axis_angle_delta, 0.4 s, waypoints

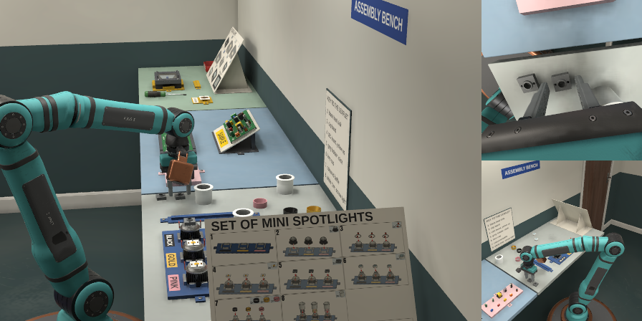R 376 170 24, 0 0 -100, 100 3 0, 46. Base. Camera 118 -1952 858, 20 92 -33, 98 -21 -1

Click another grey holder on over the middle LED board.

position: 0.0 0.0 -0.8
base: 0.0 0.0 0.0
